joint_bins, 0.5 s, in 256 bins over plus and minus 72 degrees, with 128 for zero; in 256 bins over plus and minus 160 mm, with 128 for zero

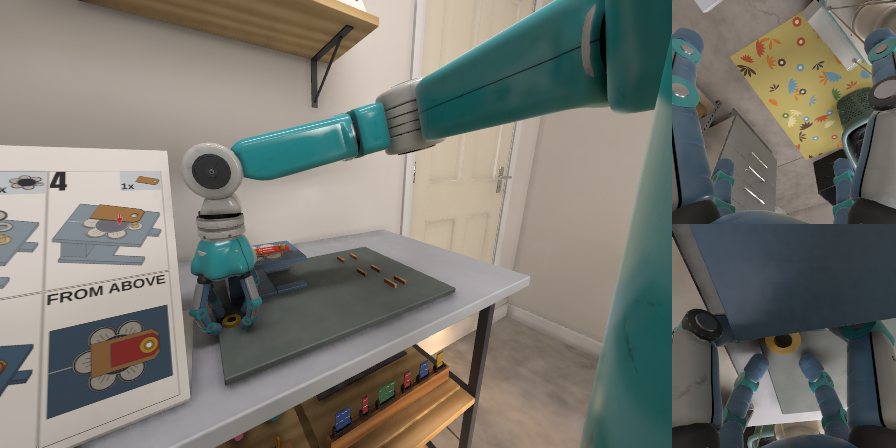R joints 81 48 -85 95 88 -75 -135, 476 -181 845, 0 0 -100, -94 -33 0, 39, tips 0 -26 123, 27 0 123, 0 26 123, -26 0 123. L joints 92 80 -51 122 -60 106 -21, 335 278 1127, 0 -1 -100, 0 -100 1, 126, tips 0 73 123, 73 0 123, 0 -73 123, -73 0 123. Torso joints 412. Base. Head -46 13. Camera 142 -67 1060, 68 -70 -22, -71 -70 0

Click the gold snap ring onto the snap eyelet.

128 128 128 128 128 128 128 44 128 133 128 123 128 128 128 124 128 133 128 128 128 128 128 128 128 128 128 255 128 128 128 128 128 128 128 128 128 128 128 128 128 128 128 128 128 128
